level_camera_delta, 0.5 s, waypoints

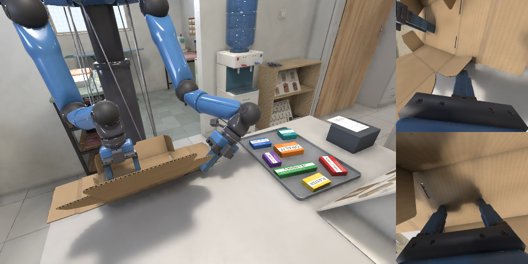R -265 437 468, 7 98 -16, 91 0 42, 75. L -3 417 480, -65 72 -24, 65 70 30, 0. Base. Camera 1234, -3 51 86, 100 5 0

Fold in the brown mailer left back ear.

R500511500500500500501 L453484539501489456501
